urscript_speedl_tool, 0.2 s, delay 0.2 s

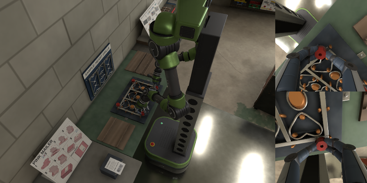R 112 1364 1199, 4 100 6, 46 -7 89, 18, tips 0 -18 144, 12 17 146, -12 17 146. L -11 1365 933, 7 100 2, -96 7 -26, 18, tips 0 18 144, 12 -17 146, -12 -17 146. Base. Camera 2211, -3 76 65, 100 4 0

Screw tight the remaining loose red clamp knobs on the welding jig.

speedl(in_tool([0.002, 0.000, 0.000, -0.01, -0.07, 1.08]), a=5) # right
rq_move(247) # right
set_thumb([0.000, -0.100, 0.055]) # right
set_index([0.000, 0.095, 0.050]) # right
set_middle([0.000, 0.079, 0.039]) # right
speedl(in_tool([-0.004, 0.000, 0.001, 0.04, 0.06, 1.21]), a=5) # left
rq_move(247) # left
set_thumb([0.000, 0.110, 0.055]) # left
set_index([0.000, -0.089, 0.045]) # left
set_middle([0.000, -0.079, 0.040]) # left
set_base([0.000, 0.000, 0.00])
